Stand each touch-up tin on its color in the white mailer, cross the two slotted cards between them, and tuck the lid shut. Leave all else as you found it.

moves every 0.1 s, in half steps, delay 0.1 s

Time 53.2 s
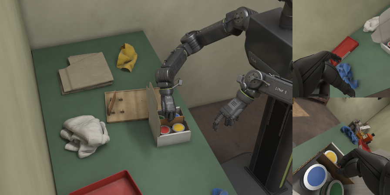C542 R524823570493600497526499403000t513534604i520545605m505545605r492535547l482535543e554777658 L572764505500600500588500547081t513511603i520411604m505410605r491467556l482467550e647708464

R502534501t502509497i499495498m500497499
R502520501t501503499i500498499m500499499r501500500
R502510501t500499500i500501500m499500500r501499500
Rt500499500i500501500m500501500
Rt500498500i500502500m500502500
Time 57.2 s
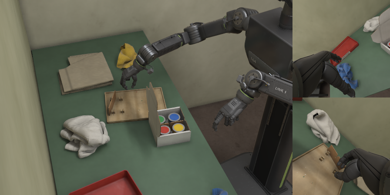C542 R474815616499600500402499481018t513524605i520554606m505555606r491534556l482533550e558773670 L572764505500600500588500547081t513511603i520411604m505410605r491467556l482467550e647708464

R405522472500548500500
R415522469500544500500
R430518471501536502500
R450512476501526502500
hold
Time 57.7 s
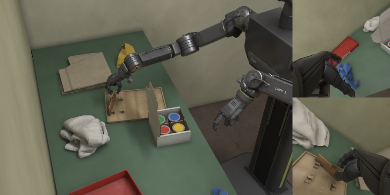C542 R457820612500600500401501511018t513524605i520555606m505555606r491534556l482533550e548774648 L572764505500600500588500547081t513511603i520411604m505410605r491467556l482467550e647708464

hold
hold
hold
hold
hold
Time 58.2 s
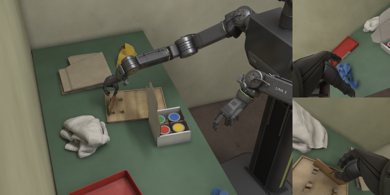C542 R454820610500600500401500515018t513524605i520555606m505555606r491534556l482533550e545773642 L572764505500600500588500547081t513511603i520411604m505410605r491467556l482467550e647708464

R502516499
R501534498
R502546499
R502546499t500503500i500497500m500497500
R502532501t500506500i500494500m500494500
